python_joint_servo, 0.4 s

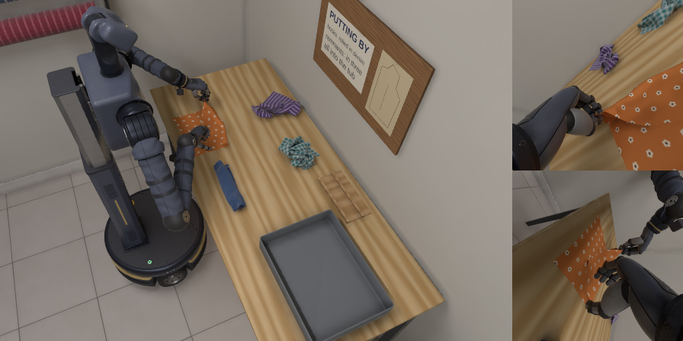R joints 0 42 -49 140 13 -54 -36, 333 -59 59, 62 0 -78, 0 100 0, 46, tips 15 16 124, 21 77 125, 4 77 125, -13 77 121, -27 80 109. L joints 19 57 -53 138 7 -73 65, 411 188 75, 15 -2 -99, -98 10 -15, 0, tips 14 -49 120, 22 -58 125, 4 -52 123, -12 -51 121, -27 -53 110. Torso joints 699. Base. Camera 7 -1225 1414, 27 55 -79, 90 -43 1
right.servo_j([-0.004, 0.732, -0.858, 2.441, 0.232, -0.948, -0.636])
right.gripper.move(0.046)
right.move_thumb(0.015, 0.016, 0.124)
right.move_index(0.021, 0.077, 0.125)
right.move_middle(0.004, 0.077, 0.125)
right.move_ring(-0.013, 0.077, 0.121)
right.move_little(-0.027, 0.080, 0.109)
left.servo_j([0.325, 0.999, -0.921, 2.400, 0.128, -1.268, 1.132])
left.gripper.move(0.000)
left.move_thumb(0.014, -0.049, 0.120)
left.move_index(0.022, -0.058, 0.125)
left.move_middle(0.004, -0.052, 0.123)
left.move_ring(-0.012, -0.051, 0.121)
left.move_little(-0.027, -0.053, 0.110)
torso.move(0.699)
base.move(0.000, 0.000, 0.000)

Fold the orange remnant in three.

right.servo_j([-0.005, 0.732, -0.858, 2.441, 0.231, -0.948, -0.636])
right.gripper.move(0.047)
right.move_index(0.021, 0.078, 0.125)
right.move_middle(0.004, 0.078, 0.125)
right.move_ring(-0.013, 0.078, 0.121)
left.servo_j([0.161, 0.999, -0.975, 2.373, -0.274, -1.131, 1.290])
left.move_thumb(0.019, -0.071, 0.107)
left.move_index(0.020, -0.040, 0.117)
left.move_middle(0.004, -0.048, 0.120)
